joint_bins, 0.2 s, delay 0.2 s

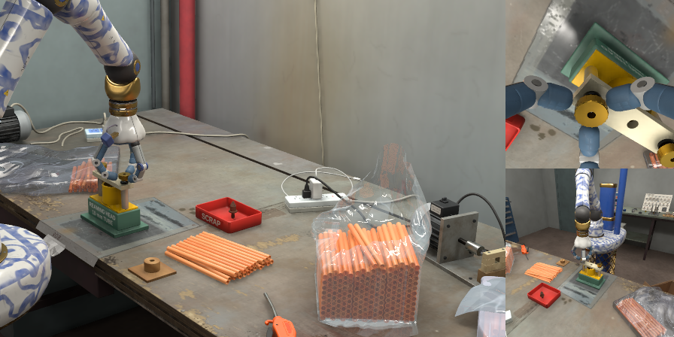R joints 0 29 24 105 -15 49 -65, 483 151 123, 0 0 -100, -12 99 0, 30, tips 0 -24 132, 20 12 132, -20 11 132. Torso joints 479. Base. Camera -387 -1312 718, 61 72 -32, 77 -64 2

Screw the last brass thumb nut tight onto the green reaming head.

141 134 147 127 113 133 54 54 128 128 128 128 128 128 128 128 128 128 128 128 128
